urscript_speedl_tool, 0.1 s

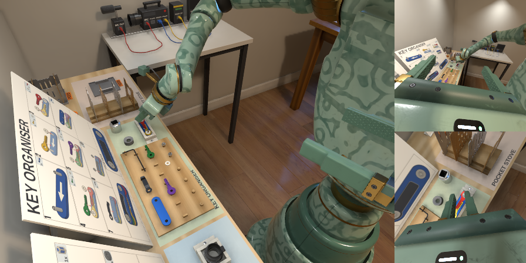R -169 521 622, -60 78 20, 32 0 95, 21. L 179 223 236, -67 7 74, 74 12 66, 110. Base. Camera 577, 1 69 73, 100 -1 0

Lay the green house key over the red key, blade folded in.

speedl(in_tool([-0.073, -0.141, -0.097, -0.37, 0.04, 0.44]), a=5) # right
rq_move(177) # right
speedl(in_tool([0.000, 0.000, 0.000, 0.00, 0.00, 0.00]), a=5) # left
rq_move(0) # left
set_base([0.000, 0.000, 0.00])
